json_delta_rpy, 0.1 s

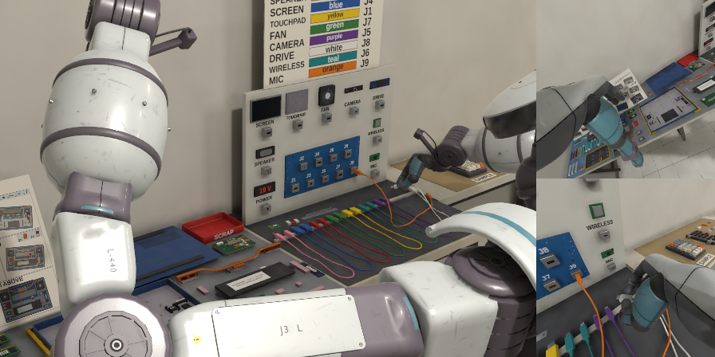R 938 -610 45, 42 38 -82, 63 -78 -4, 4, tips 24 40 133, 27 72 136, 9 56 78. L 609 460 482, 0 0 -100, -100 0 0, 119, tips 21 14 152, 30 -130 154, 6 -130 154. Base. Camera -397 959 887, 72 -58 -38, -63 -78 1

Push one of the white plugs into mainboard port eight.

{"right": {"position": {"x": -9.7, "y": 0.6, "z": 14.2}, "rotation": {"roll": 0.0, "pitch": -0.1, "yaw": -2.0}, "grip": 0.00, "thumb": {"thumb_x": 0.6, "thumb_y": 1.2, "thumb_z": -0.6}, "index": {"index_x": 0.9, "index_y": -0.3, "index_z": -0.8}}}
